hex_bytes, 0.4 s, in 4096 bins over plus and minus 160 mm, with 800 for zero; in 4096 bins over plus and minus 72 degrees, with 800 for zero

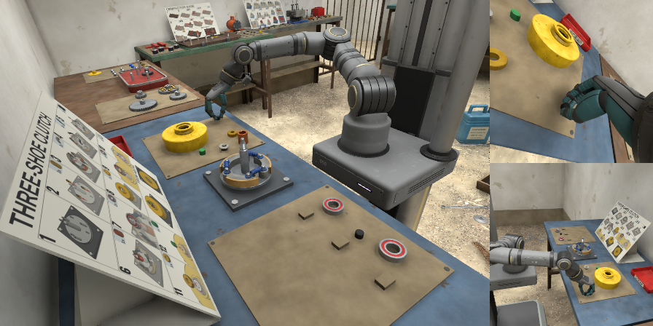R -125 386 917, 0 100 0, -96 0 -27, 8, tips 13 29 104, 20 50 105, 6 49 105. Base. Camera 405, -4 54 84, 100 8 0

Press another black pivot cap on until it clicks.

B4B8766787FF800808FFF8008008007FD7ED7F87FB7F07FC800800800
